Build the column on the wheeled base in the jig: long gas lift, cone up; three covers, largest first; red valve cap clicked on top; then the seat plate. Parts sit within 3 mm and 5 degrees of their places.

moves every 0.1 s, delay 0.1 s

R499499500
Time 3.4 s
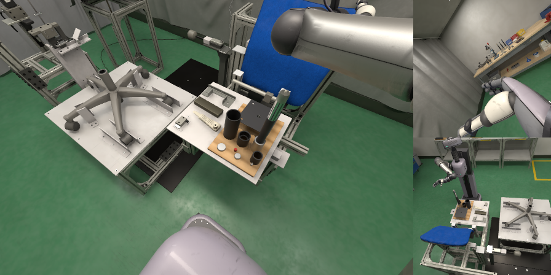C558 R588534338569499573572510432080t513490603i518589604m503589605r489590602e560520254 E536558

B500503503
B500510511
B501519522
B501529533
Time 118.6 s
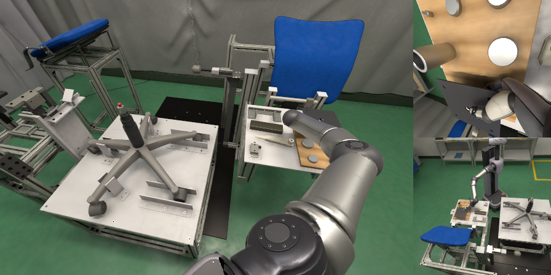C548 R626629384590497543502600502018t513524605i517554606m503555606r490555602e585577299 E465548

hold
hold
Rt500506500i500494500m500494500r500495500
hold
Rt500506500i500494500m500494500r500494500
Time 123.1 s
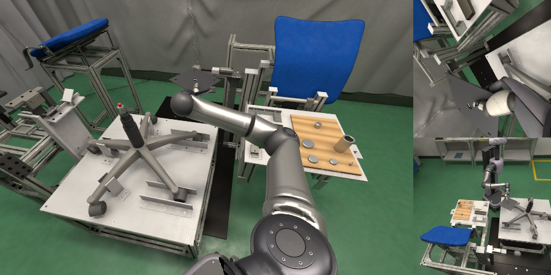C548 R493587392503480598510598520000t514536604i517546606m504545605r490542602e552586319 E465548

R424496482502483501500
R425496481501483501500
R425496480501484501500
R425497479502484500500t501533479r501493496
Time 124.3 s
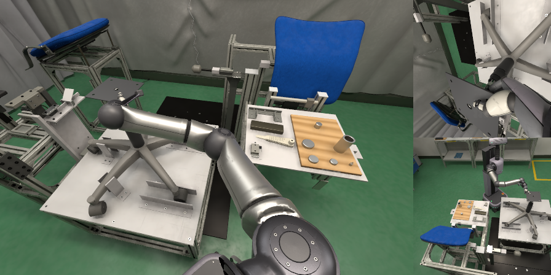C548 R424586376456480587499598522000t514536604i517546606m504545605r490542602e512587319 E465548

R499497498
R500497498502499501500
hold
hold
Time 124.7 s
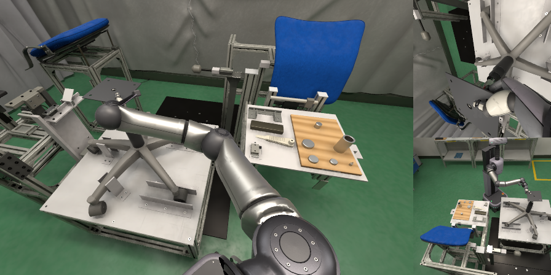C548 R422586375455480587499598522000t514536604i517546606m504545605r490542602e511587318 E465548

hold
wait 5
R500498498502500500500
R500500497502500498500
R500501496503500497500
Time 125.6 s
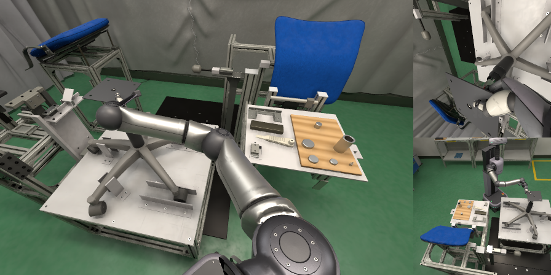C548 R423587375455479587499597523000t514536604i517546606m504545605r490542602e511587318 E465548

R499502496502500496500
R499502496502500497500
R499504497
R500504498
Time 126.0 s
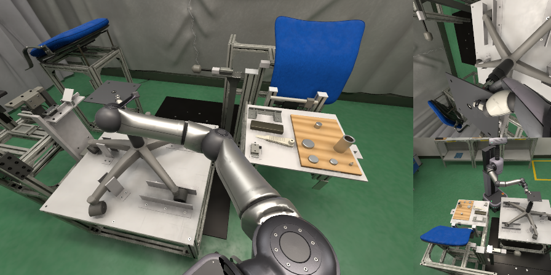C548 R422588375454481586504597524000t514536604i517546606m504545605r490542602e511587318 E465548

R500505498t500533479i498474485r500494496
R500504499
R500505498
R500504499
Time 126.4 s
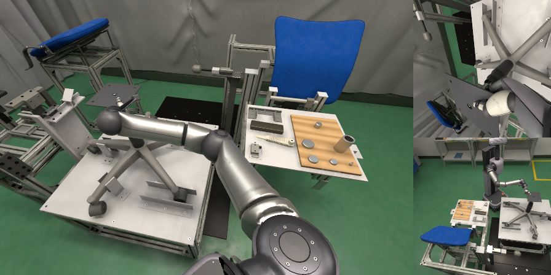C548 R422591375453481586504597524000t514536604i518546606m504545605r489542601e511588318 E465548

R501504498
R501504499
R501504498
R500504498
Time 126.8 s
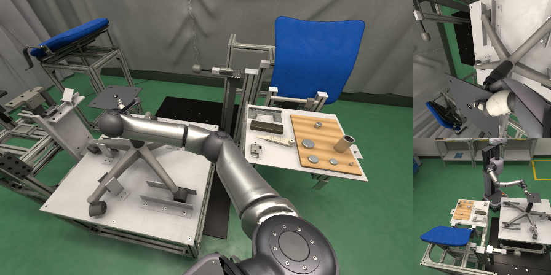C548 R422594375453481586504597524000t514536604i518546606m504545605r489542601e511589318 E465548

R500504498
R500505498
R500505498
R500505499
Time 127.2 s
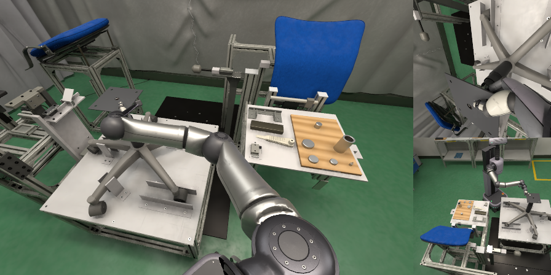C548 R422596375454481586504597524000t514536604i518546606m504545605r489542601e511590318 E465548

R500504499
R500504499
R500504498
R500504498
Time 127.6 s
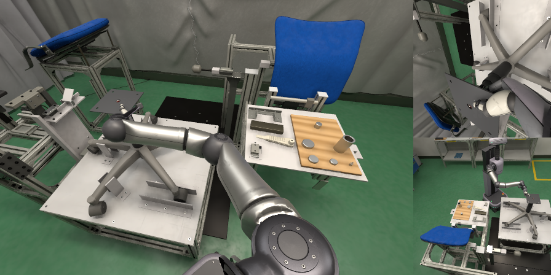C548 R422598375454481586504597524000t513536604i518546606m504545605r489542601e511591318 E465548

R500504498
hold
hold
hold
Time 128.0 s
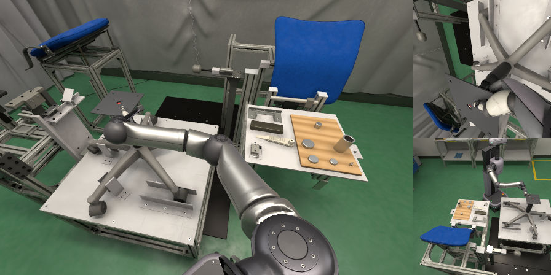C548 R422600375454480586504597524000t513536604i518546606m504545605r489542601e511592317 E465548

R500500498500500500500t499520491i499485493m500493497r501496498
Rt500502500i500499500m500499500r500499500
Rt500499500i500501500m500502500r500502500
Rt500498499i500503500m500503500r500503500
Rt500497499i500503499m500504499r500504500
Rt499493500i500506500m500507500r500508500
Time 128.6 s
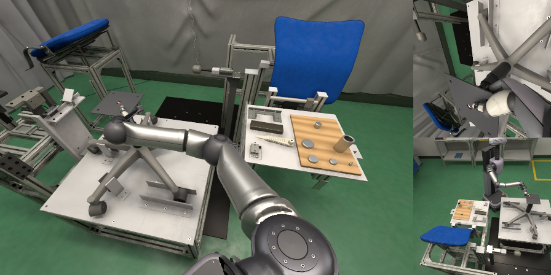C548 R422600375453481586504597524002t514533604i518548606m504547605r489544601e511592318 E465548

Rt499483500i500514499m500514500r500515501
Ri500512500m499513501
Rt500490500m499508500r500510500
Rr500506500
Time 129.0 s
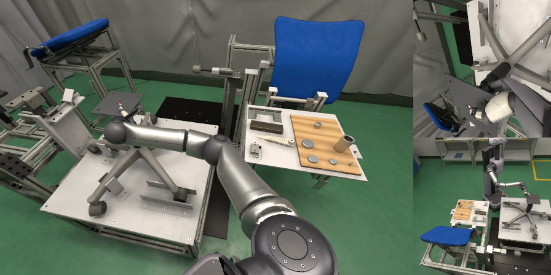C548 R422601375454480586504597524027t513519604i518560605m504559605r489557602e511592318 E465548

hold
hold
R501499498
R502499496
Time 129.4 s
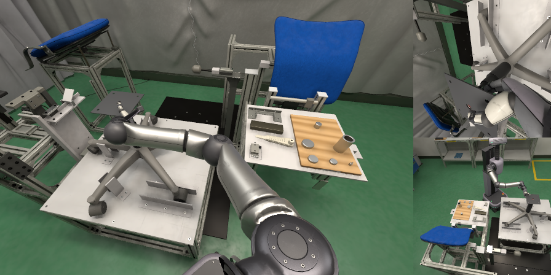C548 R422601375454480586504597524034t513516604i518562605m503562605r489563602e511592318 E465548

R505499491
R508498483
R512498474
R516498466e516508502
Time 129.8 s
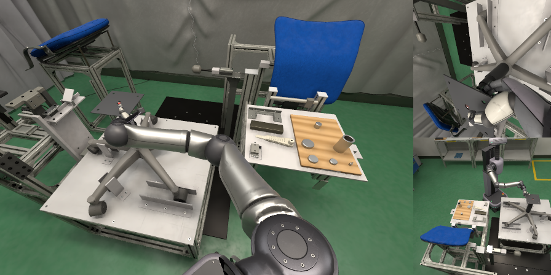C548 R424601372454481586504597524034t513516604i518562605m503562605r489563602e513593318 E465548

R519497461e518509502
R520496459
R520493459
R519491461
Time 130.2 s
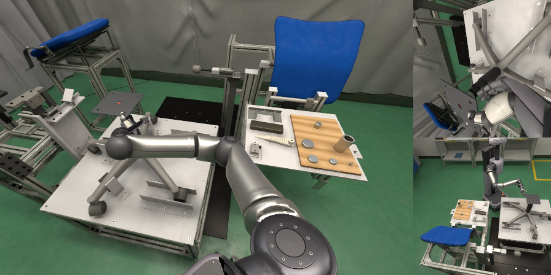C548 R430600359453481586504597524034t513516604i518562605m503562605r489563602e518595319 E465548

R517491465
R514492472
R510494480
R505496489
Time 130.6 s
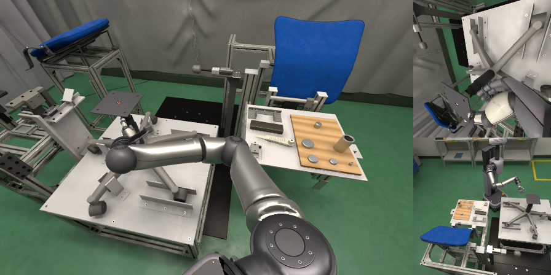C548 R435597349453481586504597524034t513516604i518562605m503562605r489563602e522596320 E465548

hold
hold
hold
hold
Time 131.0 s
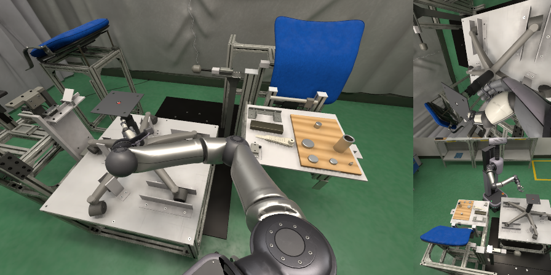C548 R436597347453481586504597524034t513516604i518562605m503562605r489563602e523595320 E465548

hold
hold
hold
hold
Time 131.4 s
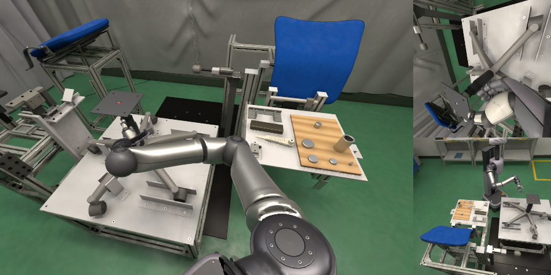C548 R436597347454480586504597524034t513516604i518562605m503562605r489563602e523595320 E465548

hold
hold
hold
hold
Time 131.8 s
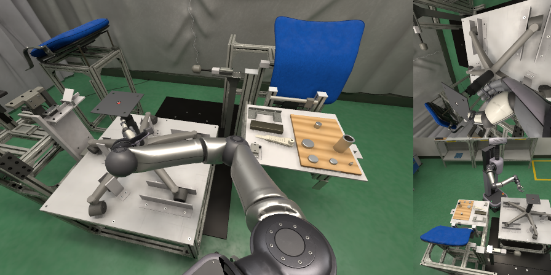C548 R436597347454480586504597524034t513516604i518562605m503562605r489563602e523595320 E465548

done
